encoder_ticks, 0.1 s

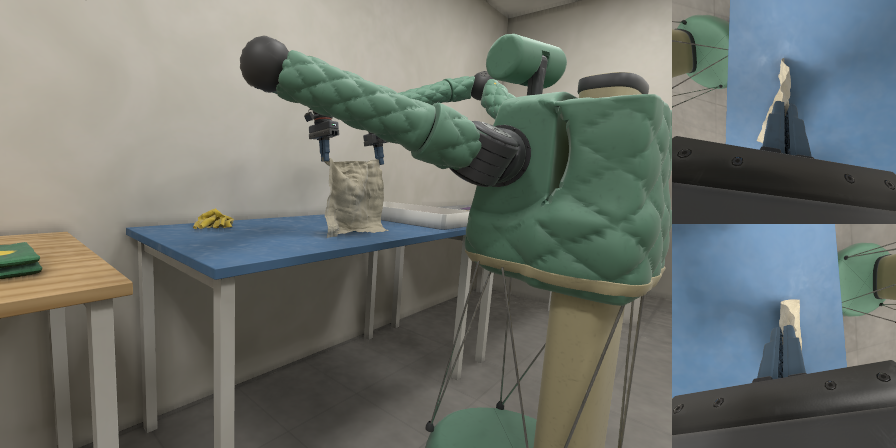R joints 135 28 -124 108 128 -82 -29, 669 -85 1080, -13 -14 -98, -99 0 13, 2. L joints 120 50 -105 112 -63 94 -29, 665 223 1081, -13 -1 -99, 99 2 -13, 2. Torso joints 545. Base. Camera -354 1129 1040, 72 -68 -14, -69 -73 4
3580,2367,637,3277,3505,1111,1721,2,3412,2620,855,3324,1329,3121,1716,2,545,0,0,2048

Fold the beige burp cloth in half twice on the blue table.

3539,2352,628,3228,3497,1110,1689,2,3380,2596,842,3272,1319,3119,1678,2,545,0,0,2048
